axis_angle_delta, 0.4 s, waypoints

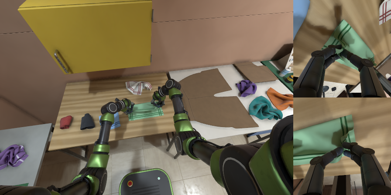R 593 -167 842, 0 6 -100, -12 -99 -6, 0, tips 0 -6 142, 12 8 145, -12 9 145. L 584 32 843, 22 -27 -94, 59 -73 34, 0, tips 0 5 143, 12 -6 145, -12 -6 145. Base. Head -9 54. Camera 106 -11 1654, 57 -9 -82, -15 -99 0

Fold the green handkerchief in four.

right position: -1.4 -0.2 -1.2; rotation: -0.06 -0.43 0.90 0.6; thumb: 0.0 0.5 -0.3; index: 0.0 -0.5 -0.2; middle: 0.0 -0.5 -0.2
left position: -1.4 -0.1 -1.2; rotation: -0.62 -0.65 0.43 1.7; thumb: 0.0 -0.5 -0.2; index: 0.0 0.4 -0.2; middle: 0.0 0.5 -0.2
base: 0.0 0.0 0.0
head: 0.0 -0.1
